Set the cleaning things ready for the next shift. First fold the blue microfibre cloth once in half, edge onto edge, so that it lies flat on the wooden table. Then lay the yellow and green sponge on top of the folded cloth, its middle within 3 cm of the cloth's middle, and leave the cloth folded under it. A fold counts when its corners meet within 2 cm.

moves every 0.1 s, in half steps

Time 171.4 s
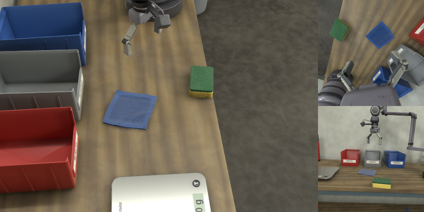C551 R492654424500600500435500424092

R500500500500500500490
R494510498500510500500
R485524496500524500476
R473540492500540500500
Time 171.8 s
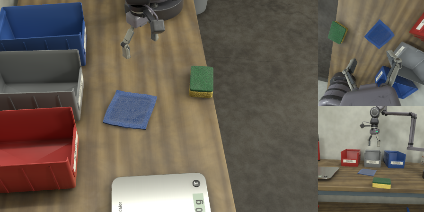C551 R490658423500600500427500432074

R467550491500552500473
R465556490500558500500
R461560491500560500475
R461562491500560500500
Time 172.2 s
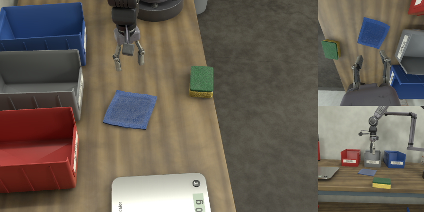C551 R482670422500600500405500468043

R461564491500562500488
R461568491500562500500
R459570490498560499500
R461574491498552499500
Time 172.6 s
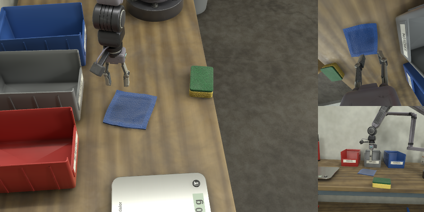C551 R474684420501600500401501512034

R467574491499538502500
R477568493499522502500
R487554496500508500500
R494532498500502500500
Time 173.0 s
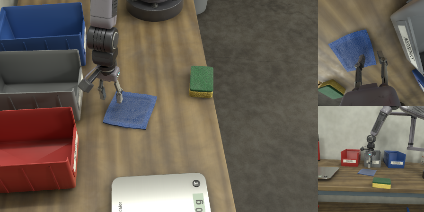C551 R470697419500600500403500525034

R498514499
hold
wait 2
R500502500
R498506499500498500500
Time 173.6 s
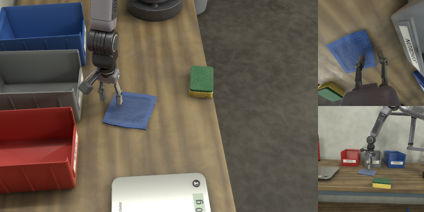C551 R470699419500600500403500526034

R498510499
R498512499
R500512500
R500512500
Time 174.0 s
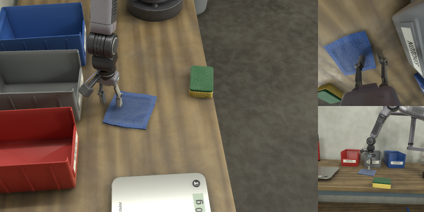C551 R469700418500600500403500525034

R500512500
R500512500
R500512500
R500500500
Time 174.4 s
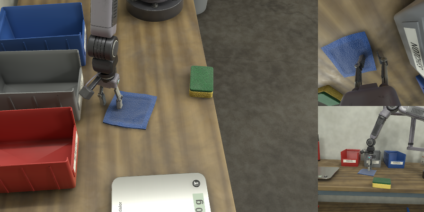C551 R469703418500600500403500525035

hold
hold
hold
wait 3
R501502502
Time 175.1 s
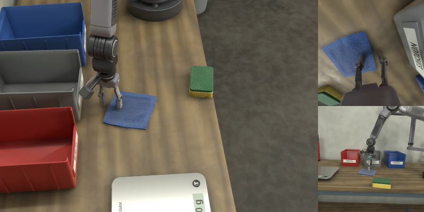C551 R469702418500600500403500525034

R501504502500500500494
R504504501
R506504500502500501489
R506504500
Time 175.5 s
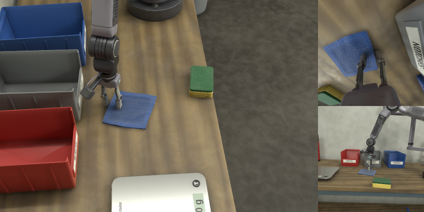C551 R470702418500600500403500525024

R506504500502500501492
R506504500
R506506500500500500490
R506506500
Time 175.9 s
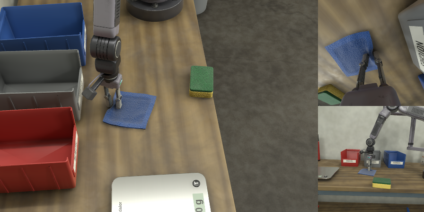C551 R471702418501600500403500525012

R506504500500500500493
R506504500500500500495
R508504500
hold
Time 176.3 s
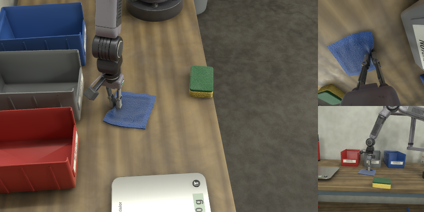C551 R473702418501600500403501525005

hold
hold
R508486500
R515468498
R527456493501500502500
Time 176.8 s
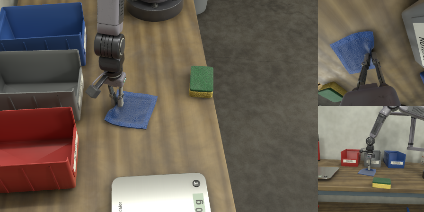C551 R474699417501600500403501525005

R538458490
R551468487
R558484485
R560506486
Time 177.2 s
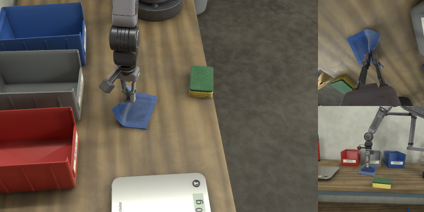C551 R484693415499600501403499525005

R556522487
R541530489
R525532493
R511522497
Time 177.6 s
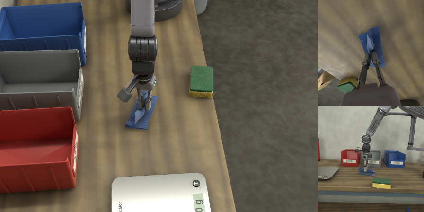C551 R493698412499600501403499525005

R504508499
hold
hold
hold
R500500500500500500537
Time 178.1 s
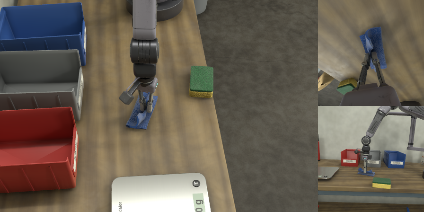C551 R493699412500600501403499525005

hold
hold
hold
hold
